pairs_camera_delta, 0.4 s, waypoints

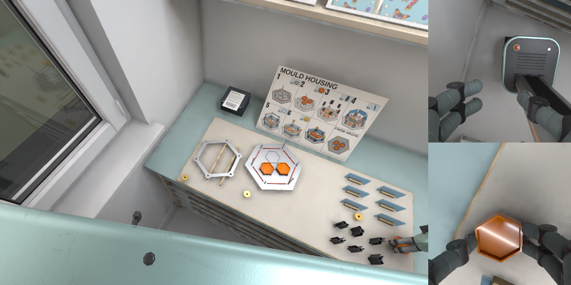R 664 358 712, 0 52 86, -99 11 -7, 47, tips 0 -32 145, 12 31 147, -12 31 147. L -226 330 641, 0 52 86, 99 13 -8, 38, tips 0 28 146, 12 -27 147, -12 -27 147. Base. Camera 826, 0 -52 -86

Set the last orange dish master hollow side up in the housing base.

R: position x=-1 y=-25 z=-38 grip=-15 thumb thumb_x=+0 thumb_y=+15 thumb_z=-4 index index_x=+0 index_y=-12 index_z=-3 middle middle_x=+0 middle_y=-12 middle_z=-3 | L: position x=+0 y=+0 z=+0 thumb thumb_x=+0 thumb_y=+0 thumb_z=+0 index index_x=+0 index_y=+0 index_z=+0 middle middle_x=+0 middle_y=+0 middle_z=+0
